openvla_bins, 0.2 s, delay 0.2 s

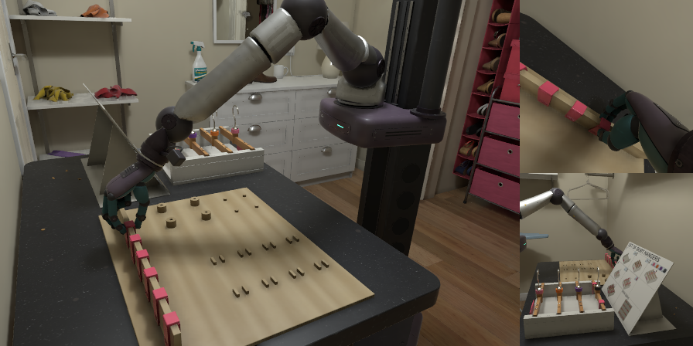R -280 111 817, -3 93 37, -88 15 -45, 15, tips 15 31 124, 23 60 125, 6 61 125, -10 40 60, -21 40 55. Base. Camera 1223, 3 -93 -37

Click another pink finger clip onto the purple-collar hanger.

128 122 126 128 128 128 1 128 128 128 128 128 128 128 128 128 128 128 128 128 128 127 128 128 128
